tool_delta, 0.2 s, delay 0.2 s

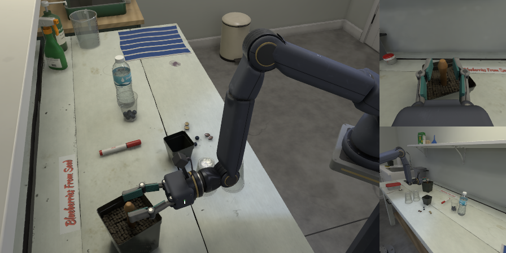R -124 612 419, -93 4 -36, -36 0 93, 46. Camera 771, 0 67 74, 100 0 0

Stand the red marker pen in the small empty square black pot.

R543513472491495500500
